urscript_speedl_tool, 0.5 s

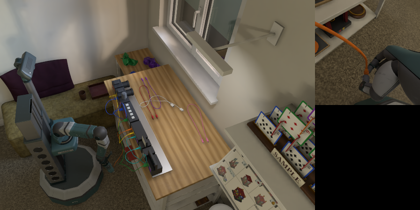R -329 2034 1034, -3 88 47, 52 41 -75, 0, tips 18 36 107, 18 57 109, 6 45 63. Base. Camera 2351, 3 75 66, 100 -4 0

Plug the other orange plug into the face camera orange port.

speedl(in_tool([0.019, -0.033, -0.073, 0.00, 0.00, 0.00]), a=5)
rq_move(255)
set_thumb([0.000, 0.000, 0.000])
set_index([0.000, 0.000, 0.000])
set_middle([0.000, 0.000, 0.000])
set_base([0.000, 0.000, 0.000])
